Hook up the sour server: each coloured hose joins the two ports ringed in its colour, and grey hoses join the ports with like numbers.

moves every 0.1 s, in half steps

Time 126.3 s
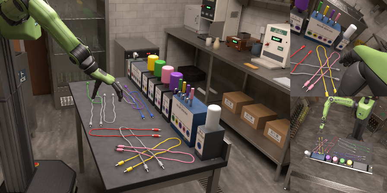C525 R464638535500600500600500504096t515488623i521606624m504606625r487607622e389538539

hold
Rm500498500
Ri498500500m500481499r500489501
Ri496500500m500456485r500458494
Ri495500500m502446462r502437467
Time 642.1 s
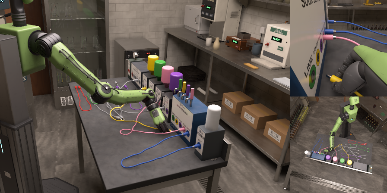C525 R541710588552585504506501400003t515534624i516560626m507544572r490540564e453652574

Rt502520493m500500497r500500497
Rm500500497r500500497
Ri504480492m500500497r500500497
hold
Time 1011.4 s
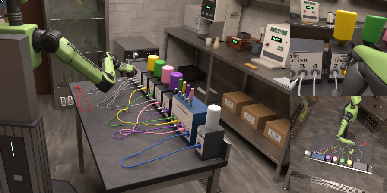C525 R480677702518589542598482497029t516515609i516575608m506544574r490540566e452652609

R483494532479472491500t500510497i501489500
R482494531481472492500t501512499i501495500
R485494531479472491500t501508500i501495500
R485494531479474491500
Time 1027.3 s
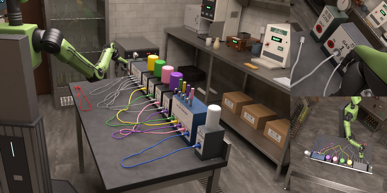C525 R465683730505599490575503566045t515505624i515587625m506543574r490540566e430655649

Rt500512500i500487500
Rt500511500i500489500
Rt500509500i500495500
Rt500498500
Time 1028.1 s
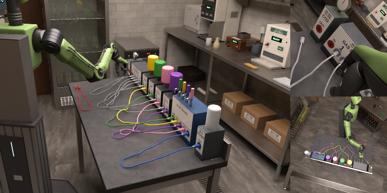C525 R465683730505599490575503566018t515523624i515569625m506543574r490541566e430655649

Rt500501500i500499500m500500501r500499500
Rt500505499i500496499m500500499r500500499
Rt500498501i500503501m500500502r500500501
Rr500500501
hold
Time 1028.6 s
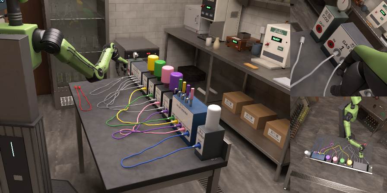C525 R465683730505599490575503566016t515525624i516568625m506543574r490540565e430655649

hold
B500500501
B503500508
B509500521
R498500503 B516501537
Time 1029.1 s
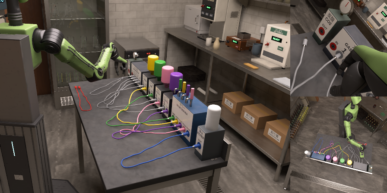C525 R461683734505599490574503567017t515524625i516569626m506543574r490540566e429655653

B521501551
R496502507 B526501561
B529502568
R497500501500500500500 B531502573
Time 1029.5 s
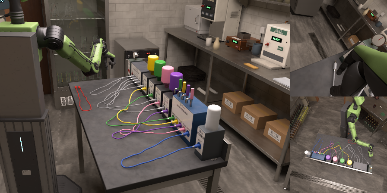C525 R434683764506599491561504579017t515524625i516569626m506543574r490540566e417655678

B531502573
B529502570
B527502565
B523502554
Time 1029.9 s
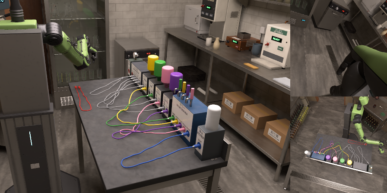C525 R395684793508599492543504590017t515524625i516569626m506543574r490540566e396655704

R502498497 B518501541
B512501527
B506501512
R504498498
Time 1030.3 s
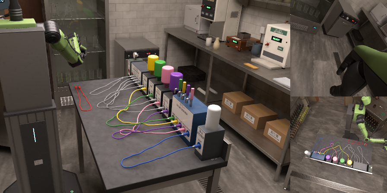C525 R377684803509599493534504594017t515524625i516569626m506543574r490540566e386655714

hold
R501498498
hold
hold
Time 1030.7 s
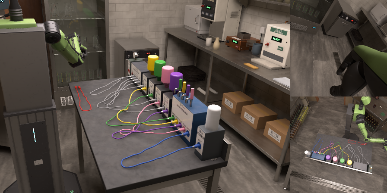C525 R378683802509599493535503594017t515524625i516569626m506543574r490540566e387655714

hold
hold
R517500492504508501500 B500500500
R535504487509518501500
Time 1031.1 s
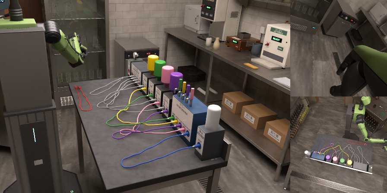C525 R380683801509599494537502593017t515524625i516569626m506543574r490540566e388656713

R549504480512526503500
R557502475516530506500
R559500472517532504500
R558500471517532504500
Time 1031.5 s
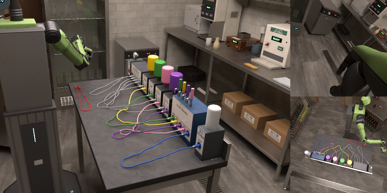C525 R391684797506600504556494582017t515524625i516569626m506543574r490540566e399657707

R558498471518532505500
R558498471518532505500
R559498472518532505500
R559500472518532505500
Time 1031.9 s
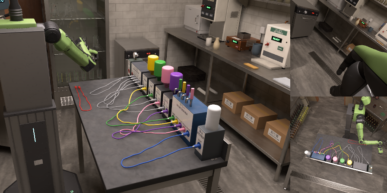C525 R404684791505598517575486565017t515524625i516569626m506543574r490540566e411656699

R558500471517532504500
R558500471517532504500
R556498473517532504500
R556498473518534502500
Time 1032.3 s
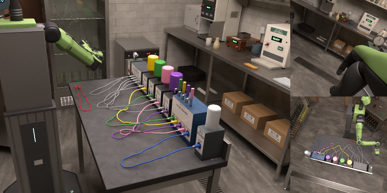C525 R416684785507596528588481542017t515524625i516569626m506543574r490540566e422652693

R556498473519534503500
R555500472518532502500
R554500473518532502500
R553500475518532502500
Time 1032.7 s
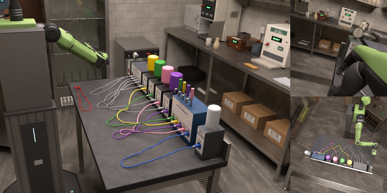C525 R429684780514591539596478516017t515524625i516569626m506543574r490540566e429647689

R553500475519532500500
R554502473519532500500
R553502475519532500500
R553502475520532499500
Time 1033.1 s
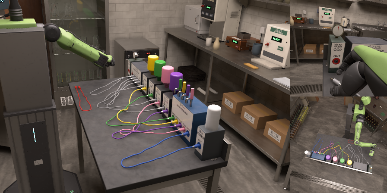C525 R441684774524585547597478489017t515524625i516569626m506543574r490540566e433643686

R553504475520532499500
R551514474519530500500
R546538478517524504500
R537560481512518508500
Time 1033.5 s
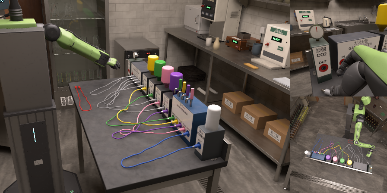C525 R452688769534578553592483466017t515524625i516569626m506543574r490540566e435642684

R522562486505510511500
R509552494502502508500
R502530497
hold
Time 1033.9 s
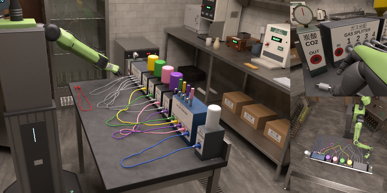C525 R455699767531578554592489462017t515524625i516569626m506543574r490540566e433646682

R497500501500500500500
R497500501
hold
hold
R508506513501500503500
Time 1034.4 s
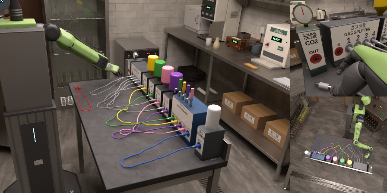C525 R455699767531578554592490462017t515524625i516569626m506543574r490540566e433646682

R517514525504498505500
R519520529504498508500
R517524528503498507500
R515524524503496507500
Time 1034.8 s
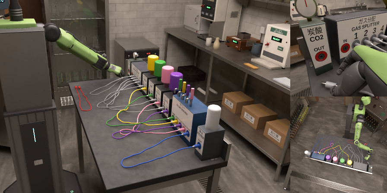C525 R459703773527579556593495463017t515524625i516569626m506543574r490540566e430648685

R512524518503496507500
R508526513503498507500
R506524509501498506500
R504518505
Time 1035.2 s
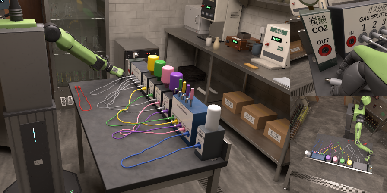C525 R461709777522579558594500465017t515524625i516569626m506543574r490540566e427650687

R501514503501500503500
R500510500
hold
Ri499500500
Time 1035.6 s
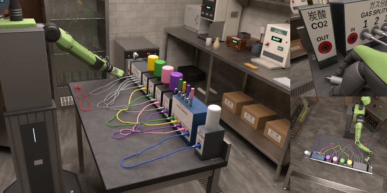C525 R461711777520579558594501465017t516524625i516569626m506543574r490540566e426651688

hold
Rt499506500i499496500
Ri499495500
Rt500506500i500494500
Rt500506500i500493500
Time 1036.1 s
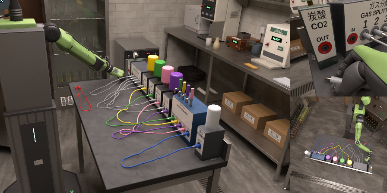C525 R461710777521579558594501465009t516530625i515565626m506543574r490540566e426651688

Rt499506500i500493500
Rt499506499i500493499
Ri501492499
Rt500508497i501491497m500500499
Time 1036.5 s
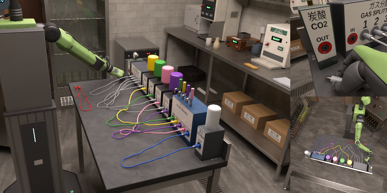C525 R461710777521579558594501465003t515534625i516561626m506543574r490540566e426651688

Rt501515495i502484494m500500497r500500497
Rt502521492i504479491
Ri504480492m500500497r500500497
Rm500500497r500500497
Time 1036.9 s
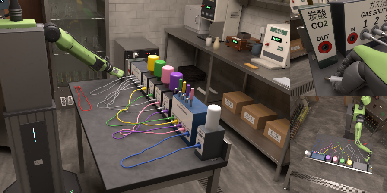C525 R461711777520579558594501465002t516535624i519559626m506543571r490540562e426651688

R500502500m500500497
Rm500500497r500500497
hold
R500498500t502519493m500500497r500501497
R494480501499502497500
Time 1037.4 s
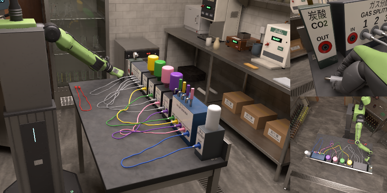C525 R461711777520579558594501465002t516535624i519559626m506543567r490540559e426651688

R489456502500504493500t502516495i500483494m500500497r500501498
R481434500501506491500t503511497i499489496m500500497r500501498
R474422492502508489500t503509498i499491497m500501498
R465420484504510491500t503511497i500490497r500501499
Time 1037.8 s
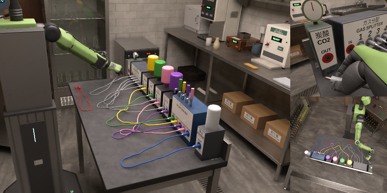C525 R457698777528577557592496461003t516534625i516560626m506544563r490542556e430647688

R459426475506512492500t502513496i501488496m500501499r500501500
R455436463509516494500t502515495i502486495
R454448453512518496500t502517494i503484494
R458468451513518499500t502519493i503483493
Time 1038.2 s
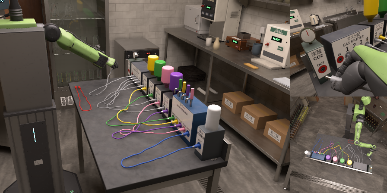C525 R448684769538571559587494450003t516534625i516560626m506545563r490543556e433644686

R465484458511516502500t502520492i503481492
R481494475506510502500
Rt502517494i503484494
R500502500500502500500t501511497i502489497
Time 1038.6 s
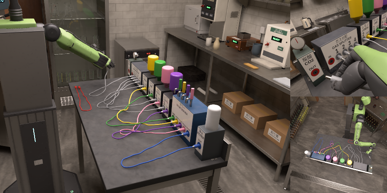C525 R443681763542568559583498444002t516535624i516560625m506545563r490543556e433645684

R500500500t501509497i501491497
R498500499
hold
hold
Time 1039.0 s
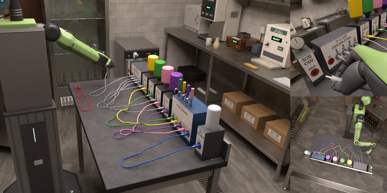C525 R444681763542569559582498443003t516534624i516560625m506545563r490543556e433645685

hold
hold
R498500499
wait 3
B497500496
B489500484
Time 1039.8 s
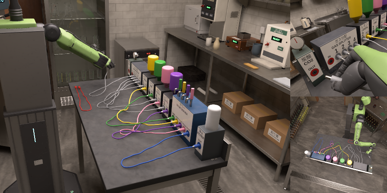C525 R444681763543569559582498443003t516534624i516560625m506545563r490543556e434645684

B477501468
R504498493 B466501452
R507498490 B459502442
B454503435
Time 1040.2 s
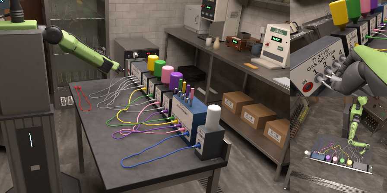C525 R467682735550569553574498433003t517534624i516560625m506545563r490543556e446645658

Rt499510497 B452503433
R497498498 B455503438
B461502446
B470501458
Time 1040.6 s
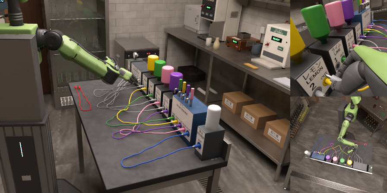C525 R493681688559568542559498420003t517534624i516560625m506545563r490543556e457645618

B481501473
R497500508 B492500488
R496500509
hold
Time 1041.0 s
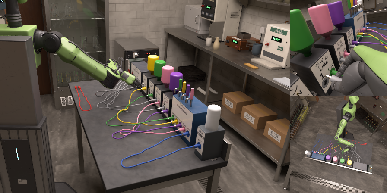C525 R497681677561569539556498417003t517534624i516560625m506545563r490543556e459645607

hold
hold
Rt498510497
hold
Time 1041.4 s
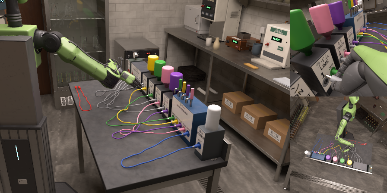C525 R497681677561569539556498417003t517534624i516560625m506545563r490543556e458645608

hold
hold
R507510497491500503500
R515520496481502507500t498511497i502489497
